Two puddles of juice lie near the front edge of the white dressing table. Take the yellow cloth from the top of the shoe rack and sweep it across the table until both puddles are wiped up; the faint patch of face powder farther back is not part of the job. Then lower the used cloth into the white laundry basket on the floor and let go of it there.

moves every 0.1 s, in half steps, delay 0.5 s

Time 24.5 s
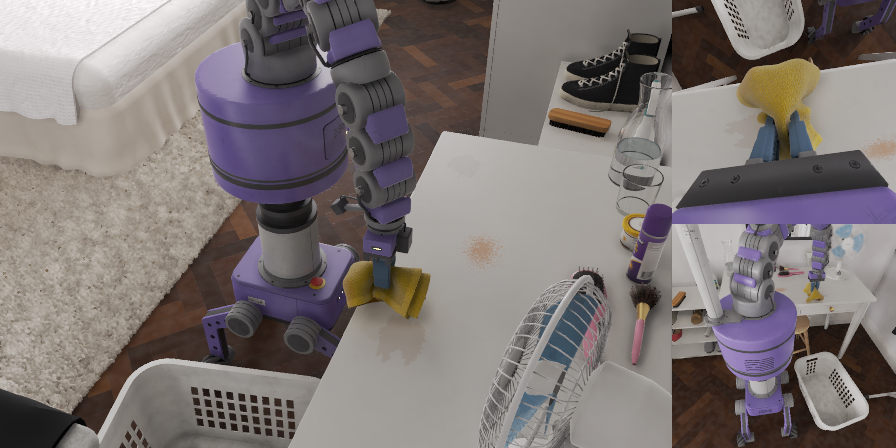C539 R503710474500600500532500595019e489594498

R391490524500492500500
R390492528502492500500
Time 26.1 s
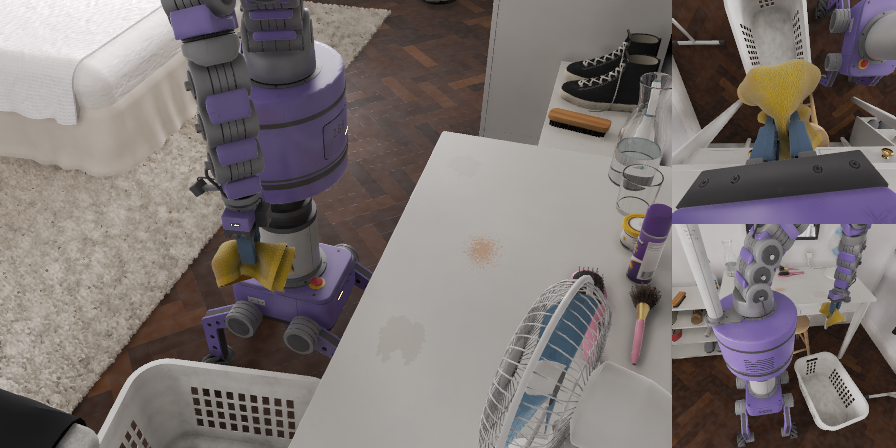C539 R447706486500600500520500598019e439587505

hold
hold
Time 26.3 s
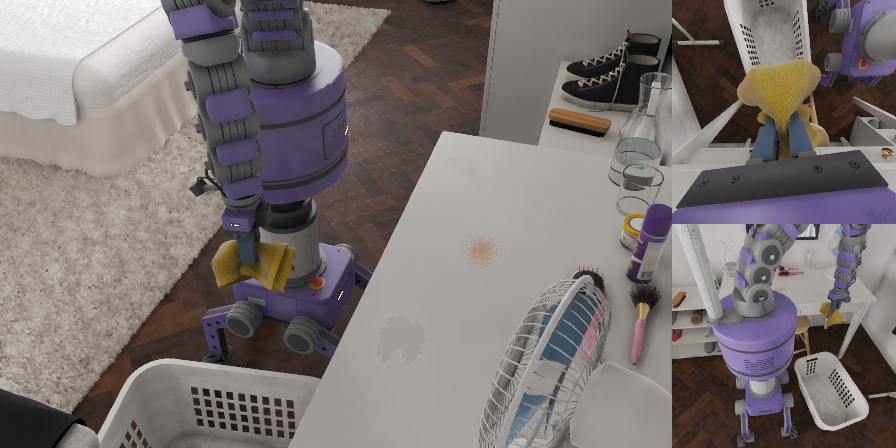C539 R447706486500600500520500598019e440587505

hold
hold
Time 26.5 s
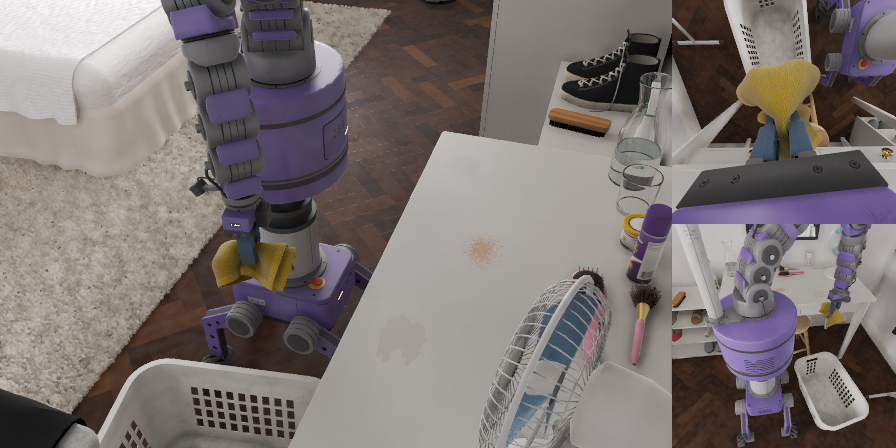C539 R447706486500600500520500598019e440587505

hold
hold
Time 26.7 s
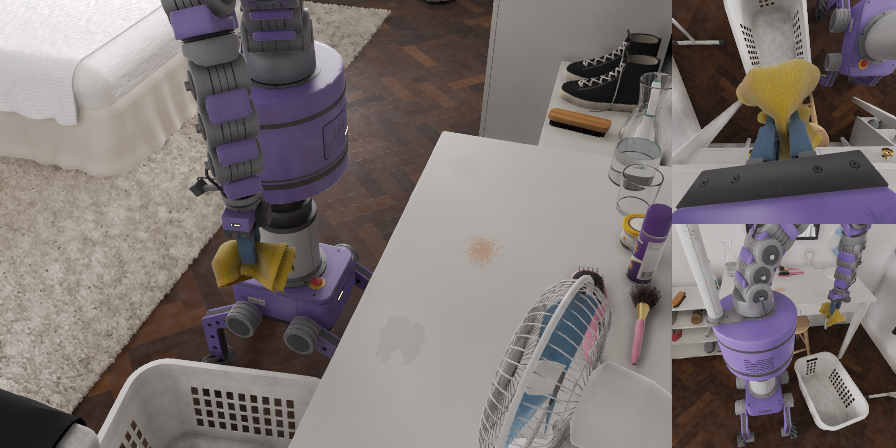C539 R447706486500600500520500598019e440587505

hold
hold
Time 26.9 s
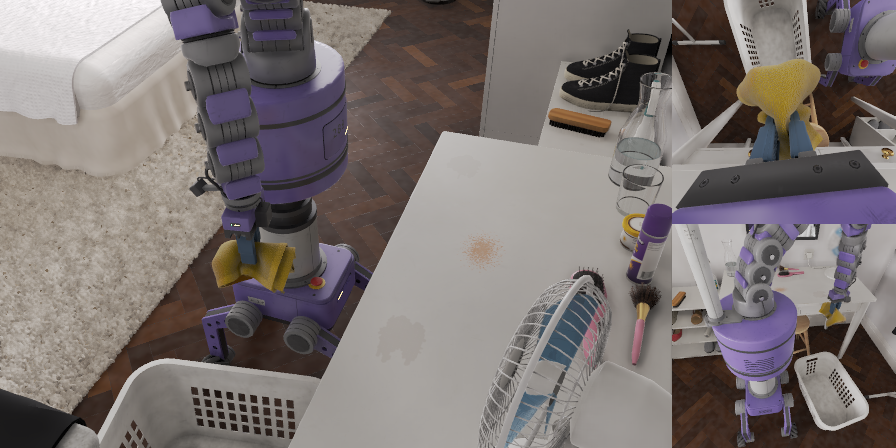C539 R447706486500600500520500598019e440587505

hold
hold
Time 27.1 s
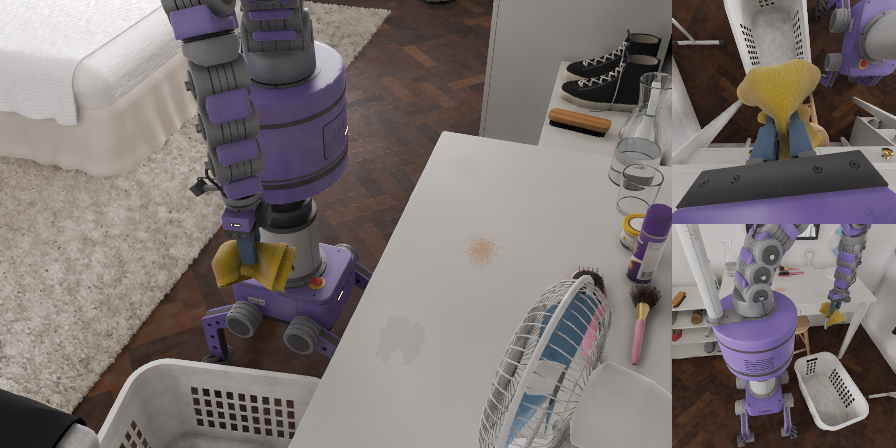C539 R447706486500600500520500598019e440587505

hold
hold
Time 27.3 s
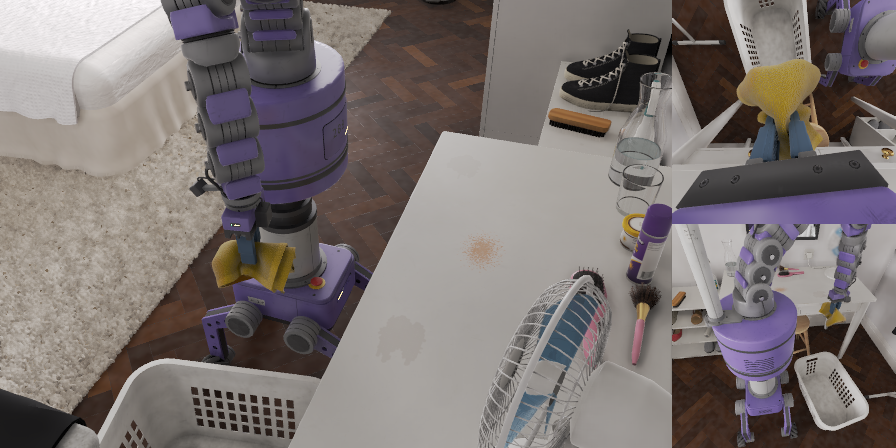C539 R447706486500600500520500598019e440587505

R481516512500508500500
R461538523500518500500
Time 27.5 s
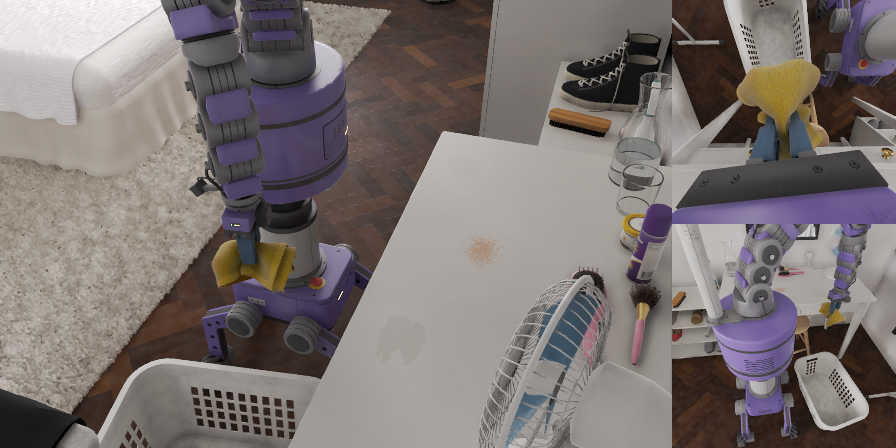C539 R447706486500600500520500598019e440587505

R447554532500526500500
R439564538500532500500
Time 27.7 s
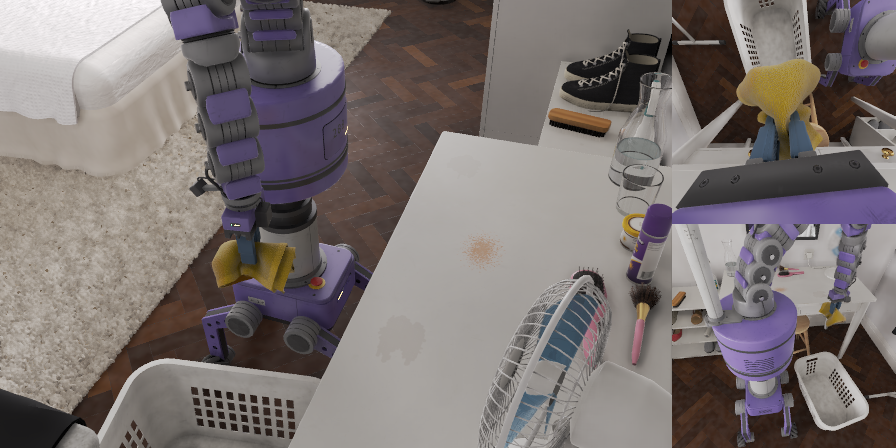C539 R447706486500600500520500598019e440587505

R434568539498536500500
R432568541500538502500
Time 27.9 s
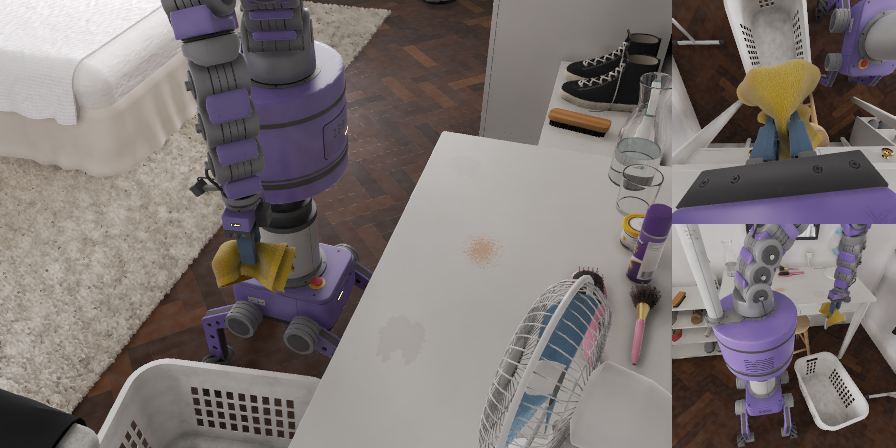C539 R445708487500600500523500597019e439588505

R434568541500538502500
R433566537500538502500
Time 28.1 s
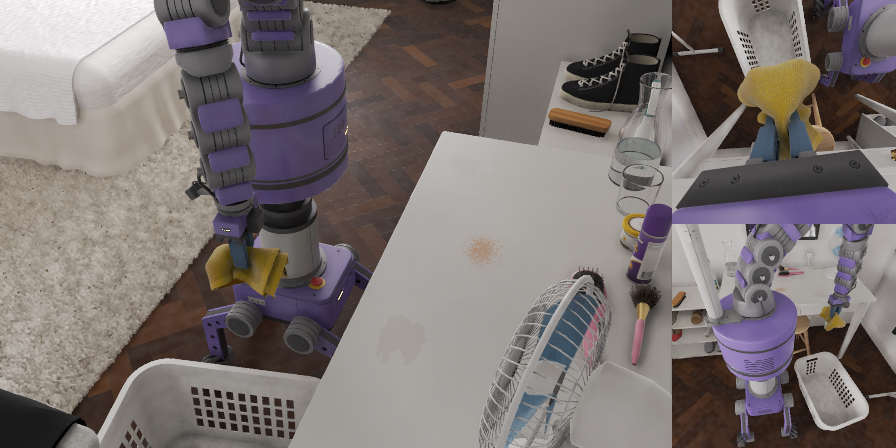C539 R440714490500600500532499595019e435593504

R432568539500538500500
R435568537498538501500
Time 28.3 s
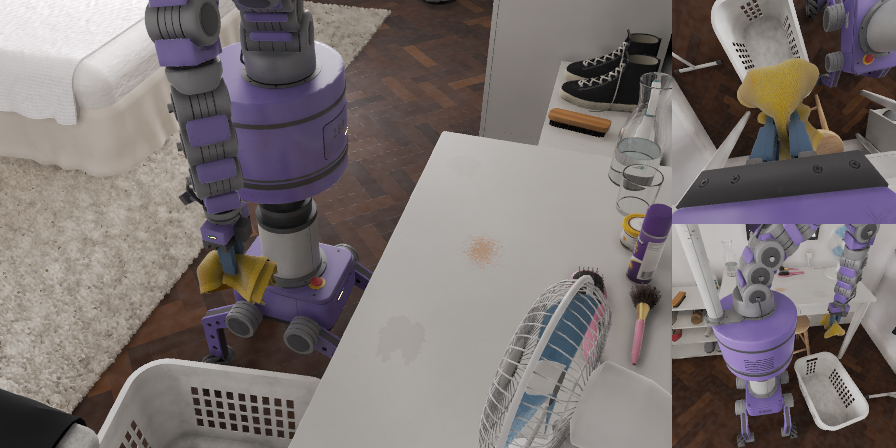C539 R432722494501600500544500590018e429600503

R437570538500538502490
R439570536500538502500
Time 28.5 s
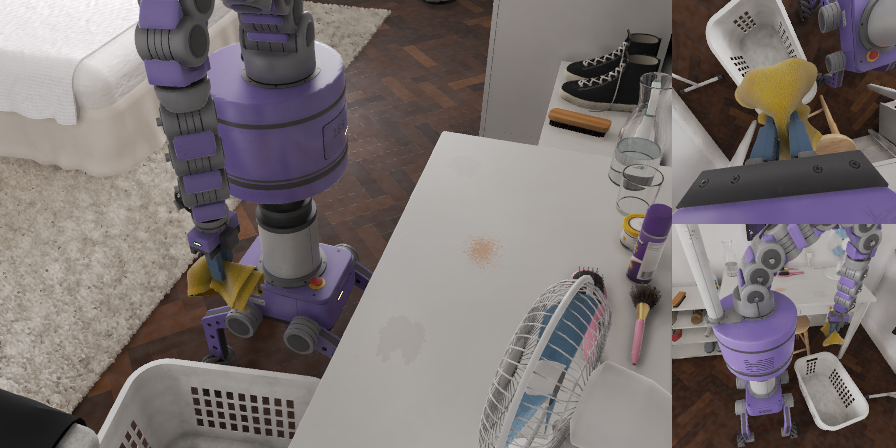C539 R425730498500600500556500583018e424607502

R446572534500540502500
R452574527500540502500
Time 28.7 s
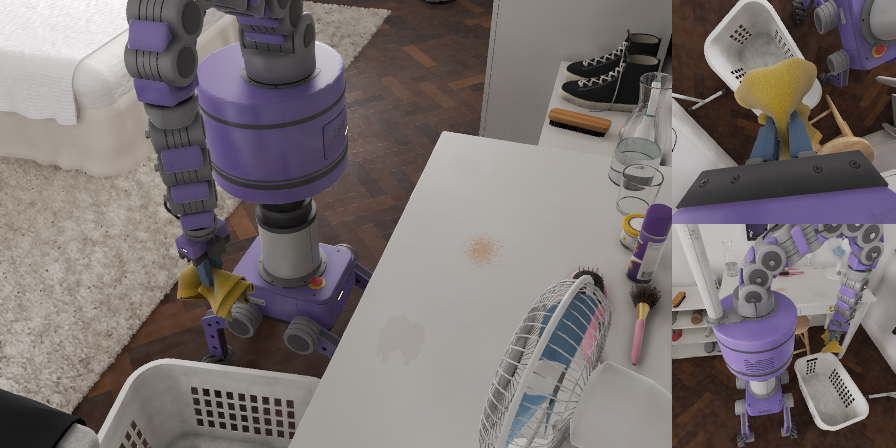C539 R418738502501600501567499575018e417615503

R457580524500540502500
R464580522498538501500
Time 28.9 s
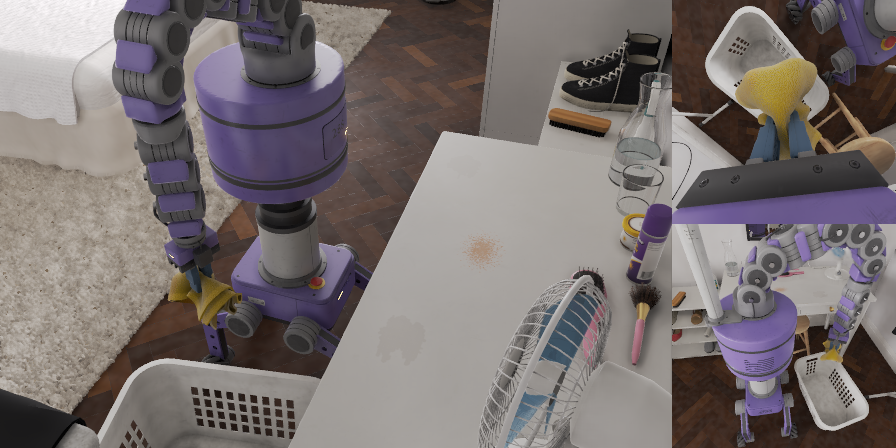C539 R410746506501600500576499565018e410623504

R474568514498532501500
R483552510500526502500
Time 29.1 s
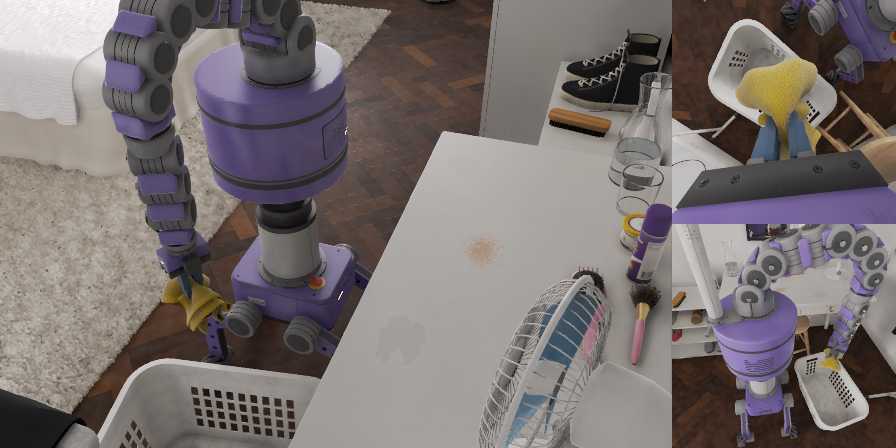C539 R404754510500600500584499554017e404632506

R488546505500524500500
R491552502498526500500
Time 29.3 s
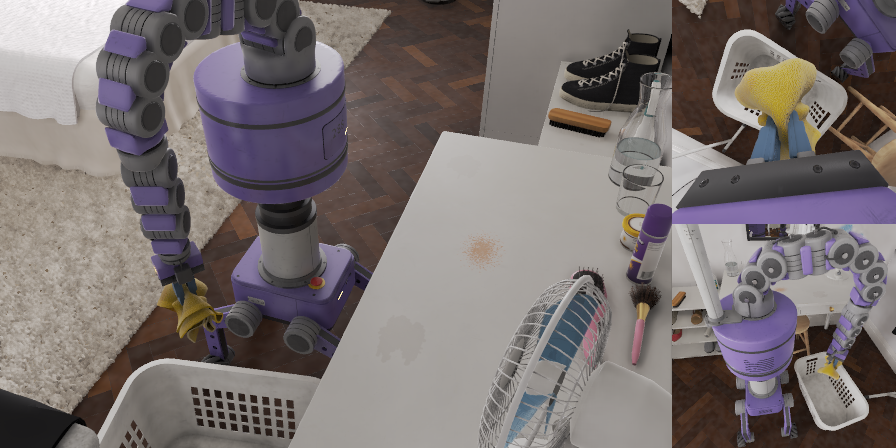C539 R399764513500600501591499541016e399641508

R492566506498528500500
R489584510501536502500
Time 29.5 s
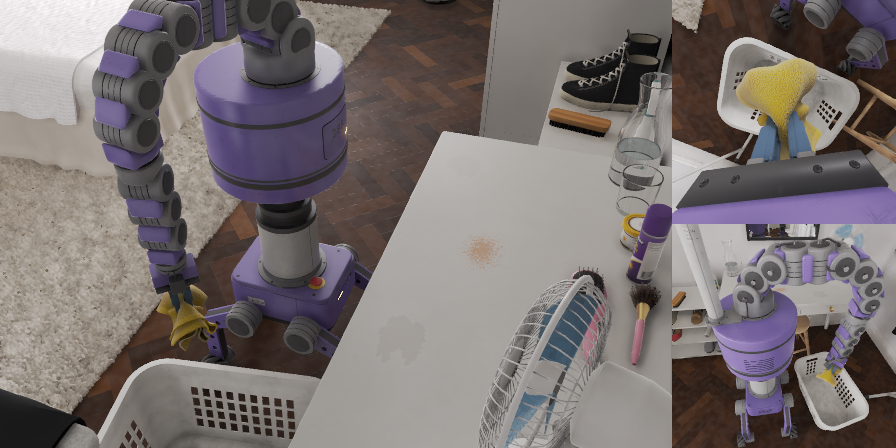C539 R396772515500600500595500531016e395649511

R485600517501542502500
R493598513500538502500
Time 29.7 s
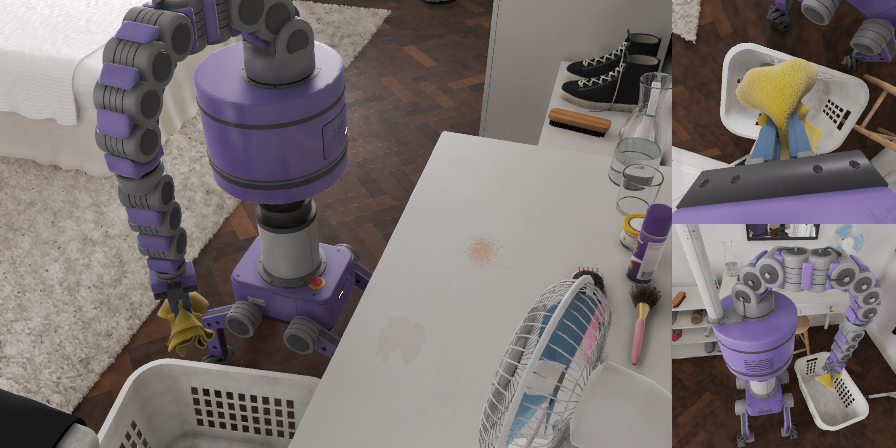C539 R394777516500600501597500523016e394655513

R501580504500532502500
R501558502500526502500
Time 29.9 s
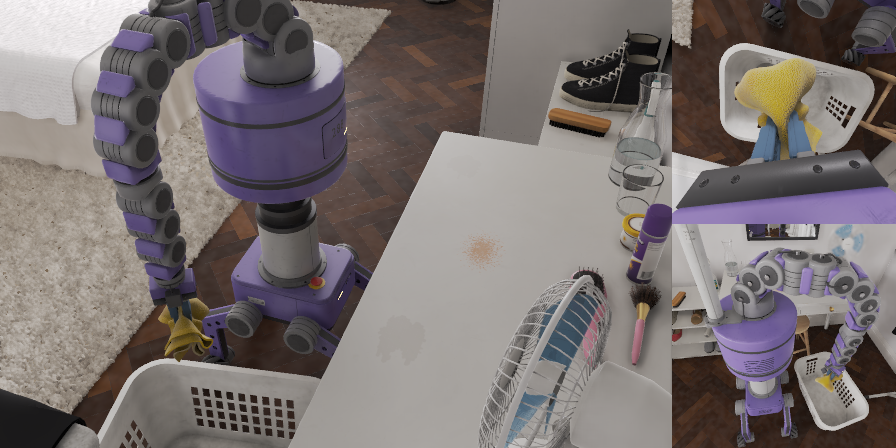C539 R394783515502600500599498517016e392660513

R501530502
R500508500500506502500
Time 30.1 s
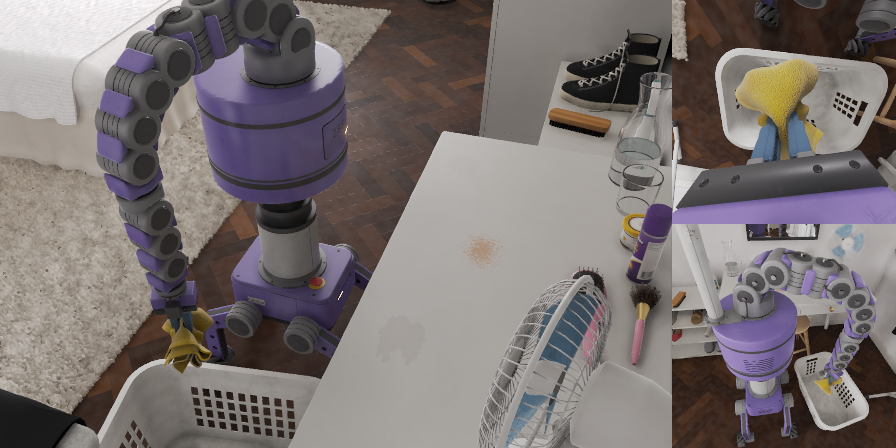C539 R392795516501600500600499501016e390672516

hold
R502496500500504500500
